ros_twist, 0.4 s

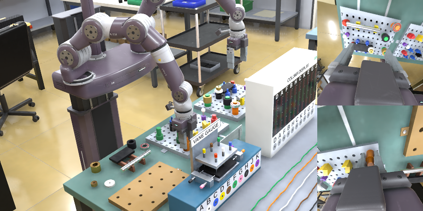R 462 -33 48, 0 1 -100, 0 -100 -1, 25. L 403 424 215, 0 0 -100, 0 -100 0, 94. Base. Camera 1320 -1019 892, -63 63 -46, 74 67 -10

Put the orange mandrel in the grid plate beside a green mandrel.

right_twist: {linear: {x: 0.003, y: 0.000, z: 0.007}, angular: {x: -0.01, y: 0.00, z: 0.00}}
right_gripper: {position: 0.040}
left_twist: {linear: {x: 0.001, y: 0.000, z: 0.000}, angular: {x: 0.00, y: 0.00, z: 0.00}}
left_gripper: {position: 0.094}
cmd_vel: {linear: {x: 0.000, y: 0.000}, angular: {z: 0.000}}
